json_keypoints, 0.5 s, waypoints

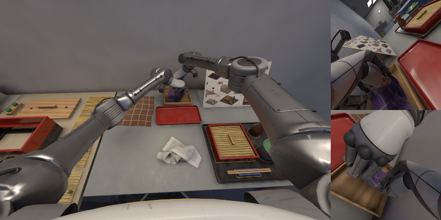R 820 -148 903, 20 -22 -95, 6 98 -21, 0, tips 17 43 134, 26 58 136, 6 58 135, -11 51 132. L 720 -145 902, 15 -22 -96, 5 97 -22, 0, tips 17 -41 134, 25 -57 136, 6 -57 136, -11 -52 131. Base. Head -3 50. Camera 135 -5 1453, 64 -3 -77, -5 -100 0
{"right": {"points": [796.1, -121.2, 1017.9, 819.2, -157.6, 905.5, 820.4, -138.1, 901.2], "thumb": [17.3, 42.7, 134.0], "index": [25.7, 58.0, 135.7], "middle": [6.4, 58.4, 135.4], "ring": [-11.3, 51.4, 131.7]}, "left": {"points": [702.2, -118.7, 1018.0, 720.6, -135.7, 900.2, 719.6, -155.2, 904.5], "thumb": [16.9, -41.0, 134.4], "index": [25.1, -57.3, 135.6], "middle": [6.3, -57.0, 135.9], "ring": [-11.4, -51.8, 131.0]}, "base": [0.0, 0.0, 0.000], "head": [-0.051, 0.873]}

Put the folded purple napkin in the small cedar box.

{"right": {"points": [795.5, -136.2, 993.2, 819.0, -174.3, 881.4, 820.2, -154.8, 876.9], "thumb": [18.3, 58.8, 128.1], "index": [23.4, 48.2, 131.8], "middle": [6.0, 53.0, 132.9], "ring": [-11.3, 52.2, 131.7]}, "left": {"points": [702.2, -134.3, 993.8, 720.6, -153.6, 876.4, 719.6, -173.0, 881.1], "thumb": [18.0, -50.3, 131.7], "index": [23.6, -51.4, 133.1], "middle": [6.1, -53.2, 134.1], "ring": [-11.4, -51.8, 131.3]}, "base": [0.2, -0.1, 0.000], "head": [-0.050, 0.873]}
